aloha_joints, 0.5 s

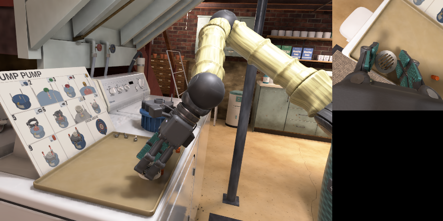R joints 130 36 57 134 72 62 95, 621 -52 72, 55 7 -83, 14 -99 1, 55. Torso joints 561. Camera 539 472 342, 8 -97 -24, -99 -10 7
[2.262, 0.624, 0.997, 2.347, 1.248, 1.080, 1.650, 0.49, 0.561]

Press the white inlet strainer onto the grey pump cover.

[2.367, 0.820, 0.952, 2.352, 1.357, 1.133, 1.501, 0.42, 0.560]
